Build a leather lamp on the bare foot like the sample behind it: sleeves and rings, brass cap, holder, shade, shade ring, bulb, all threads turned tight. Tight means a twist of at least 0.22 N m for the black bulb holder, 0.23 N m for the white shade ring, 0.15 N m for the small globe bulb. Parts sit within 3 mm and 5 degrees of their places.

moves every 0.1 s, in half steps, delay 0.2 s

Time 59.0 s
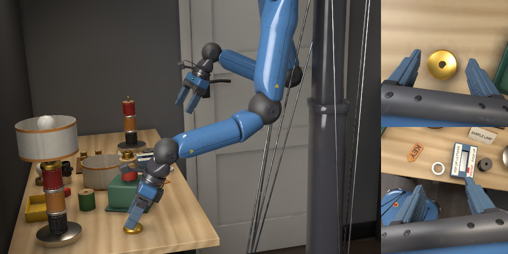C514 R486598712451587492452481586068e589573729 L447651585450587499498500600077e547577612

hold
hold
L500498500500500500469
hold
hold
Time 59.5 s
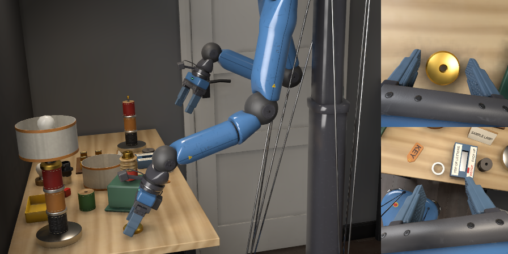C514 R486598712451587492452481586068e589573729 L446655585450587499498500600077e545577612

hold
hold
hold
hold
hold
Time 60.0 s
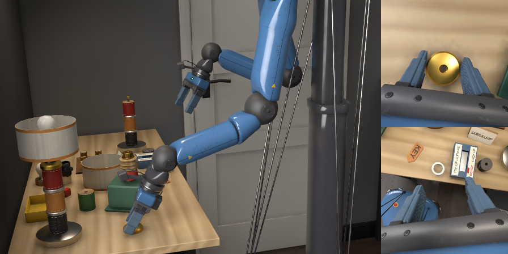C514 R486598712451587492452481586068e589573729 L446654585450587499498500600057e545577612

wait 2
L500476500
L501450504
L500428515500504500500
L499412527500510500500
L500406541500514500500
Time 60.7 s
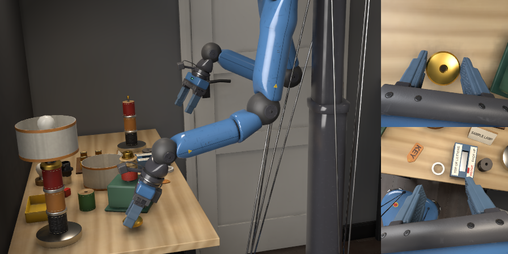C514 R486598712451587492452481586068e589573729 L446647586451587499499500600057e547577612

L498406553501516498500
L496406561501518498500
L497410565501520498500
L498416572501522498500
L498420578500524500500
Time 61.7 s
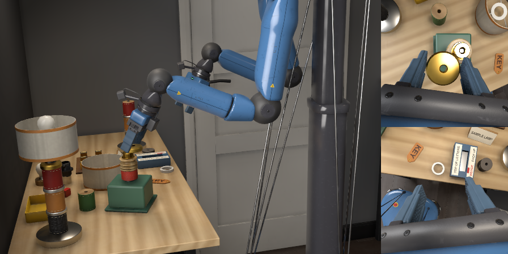C514 R486598712451587492452481586068e589573729 L446604623455588517538501592057e549577616

L499462607502534501500
L500452601502532501500
L500450593504528501500
L500458570504522501500
L500472546502516501500
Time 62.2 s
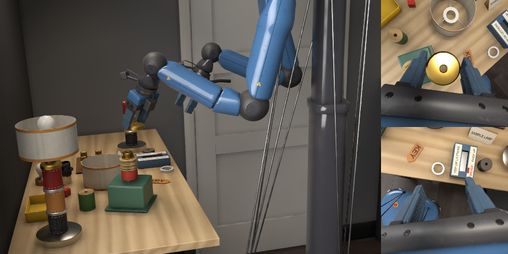C514 R486598712451587492452481586068e589573729 L446594652463587531565500576057e541576620

L501486521
L499494504
hold
hold
hold
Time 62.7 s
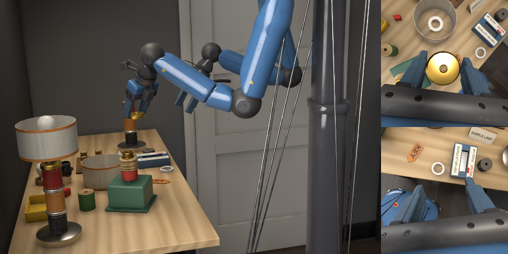C514 R486598712451587492452481586068e589573729 L446589661466587536572500570057e535574623

hold
B501498498
B506493492
B513486483
B519479474
B524472467
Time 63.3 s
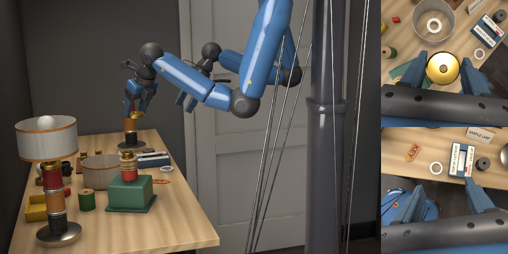C514 R486598715450587493453480586068e589573731 L445588664466587537573500568057e534574625

B528466461
B532462457
B534460453
B534459452
B533460452
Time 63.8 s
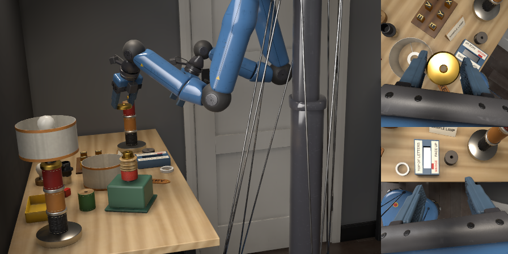C514 R478598748450587500466481592068e584573746 L430589703472587541582500557057e515574648

B532461454
B530464458
B526468463
B522475469
B517481476
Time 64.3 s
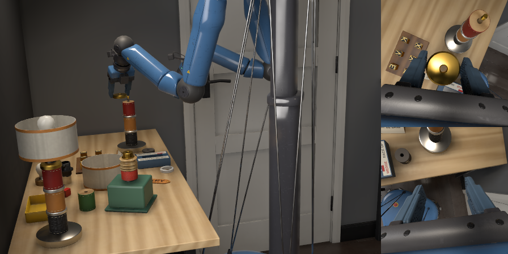C514 R476598788451587508483481597068e580573767 L421589752480587545591500542057e495574684

B511488485
R502496492 B504495494
hold
hold
hold
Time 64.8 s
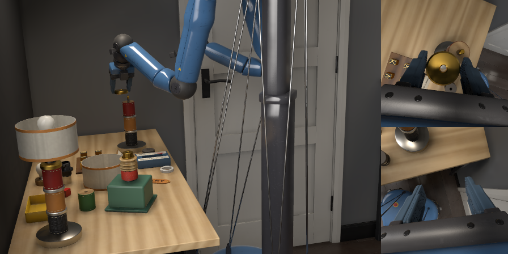C514 R478598802452587511489481598068e580573776 L421589770483587546593500536057e488574700

hold
hold
hold
hold
hold
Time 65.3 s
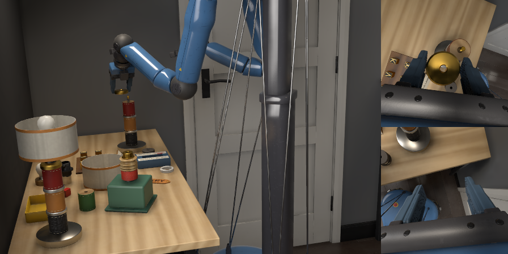C514 R478598801452587512489481598068e580573776 L421589769483587546593500536057e488574699

hold
L508498519
L516500543
L520504559
L521508561
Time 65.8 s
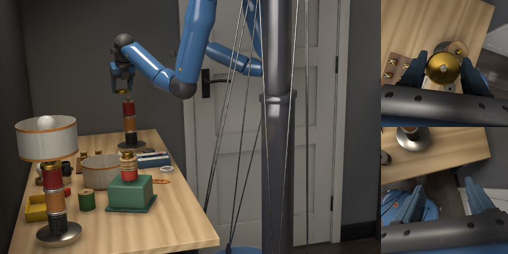C514 R478598801452587512489481598068e580573776 L422589772482587546593500536057e488574700

L514518541
L506526516
L502526501
L501522496
L501520498
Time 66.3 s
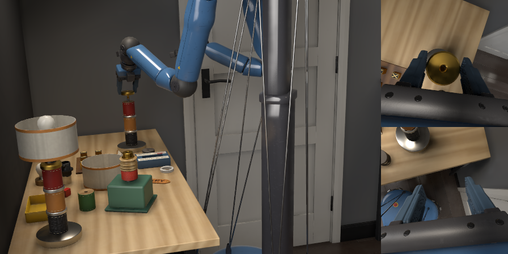C514 R478598801452587511489481598068e580573776 L425594783483587546593500536057e488573704

L500524500
L499522502
L502520501500500500515
L500512500
L500504500
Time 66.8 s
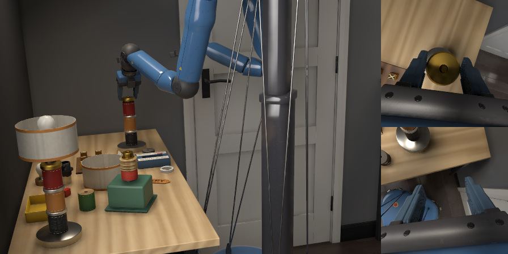C514 R478598801452587512489481598068e580573776 L426600783483587546593500536057e490574702

hold
hold
hold
hold
hold
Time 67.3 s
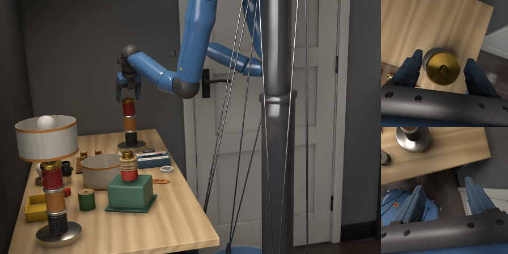C514 R478598801452587512489481598068e580573776 L426601783483587546593500536072e490574702

L505480489
L507460475500500500484
L500458454500496500500
L490468435498492501500
L473498421496486501500
L457524412496482501500
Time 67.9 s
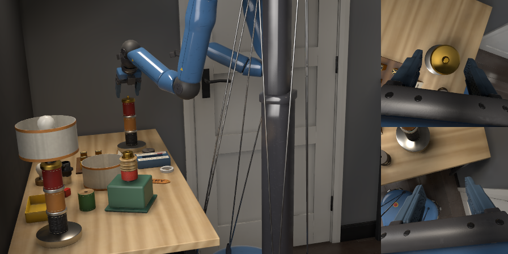C514 R478598801451587511489481598068e580573776 L426595777482587546593500537068e491575700

L451536409495480503500
L451538409495478505500
L452538407495478505500
L452536407495478505500
L451536409493478504500
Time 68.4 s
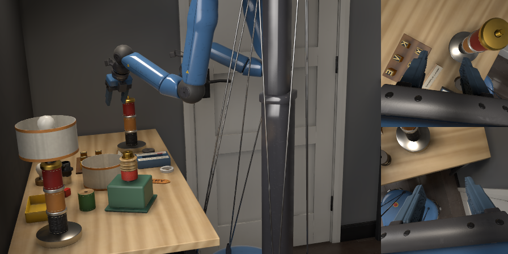C514 R478598801451587512489481598068e580573776 L415600753473588539585503552056e495577692

L451536409493478504500
L452538407493478504500
L452538407491478502500
L454536405490478497500
L454536405489480495500
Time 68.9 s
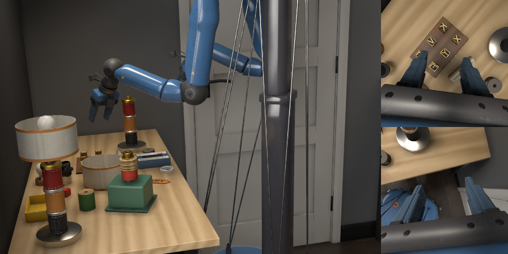C514 R478598801451587511489481598068e580573776 L401610727462589527572510568056e497577688

L454538407490480491500
L456538408488478489500
L458536408487478486500
L461532413489480487500
L470524432490486489500
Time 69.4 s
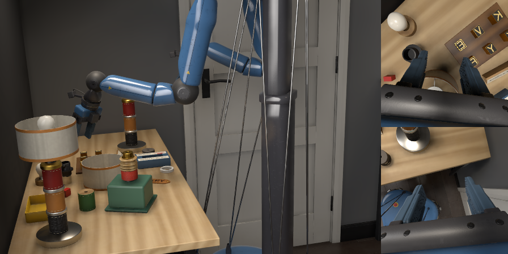C514 R478598801451587512489481598068e580573776 L388621701465593511558512581056e488575686

L483516456492490492500
L493506480
hold
L500498500500500500500
hold
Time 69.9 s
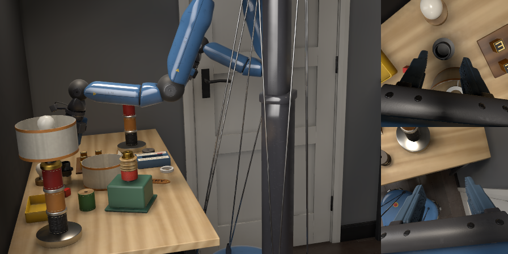C514 R478598801452587512489481598068e580573776 L381627685473596500549514586056e477572685

L500502500
L498506501500500492500
L494512500500500484500
L488518497500500475500
L486526496500500467500
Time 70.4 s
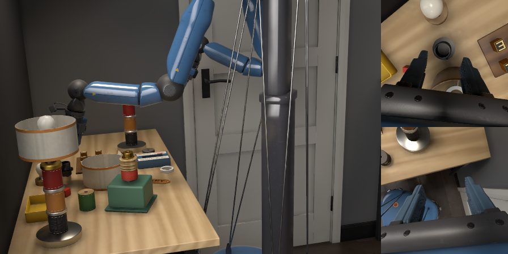C514 R478598801451587512489481598068e580573776 L381628685475597500549512586056e475572685

L488538499499500471500
L492548498499500481500
L498546499500500492500
L502532501501500498500
L504516501
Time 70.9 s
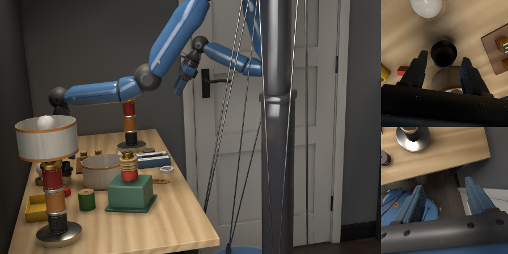C514 R478598801452587512489481598068e580573776 L378637685499600500551501586056e456561684

L502504501
hold
L500500500500500500468
hold
hold
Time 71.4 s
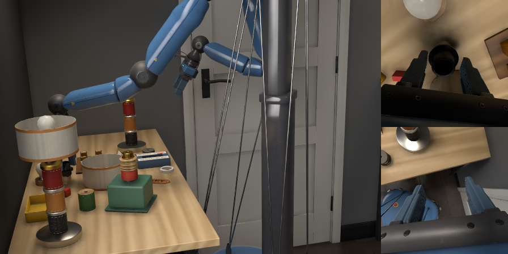C514 R478598801451587512489481598068e580573776 L378642685500600500551500586056e454560684

hold
hold
hold
hold
hold
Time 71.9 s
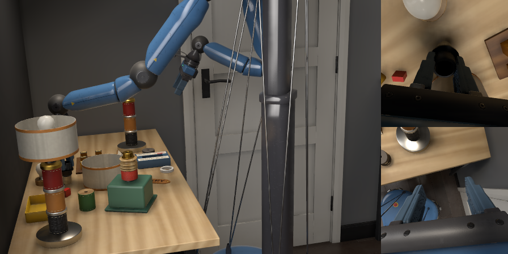C514 R478598801452587512489481598068e580573776 L378642685500600500551500586033e454560684

L500480500
L498458501
L496438509501500504500
L493424521502502509500
L488418536504502516500
L481418549505502520500
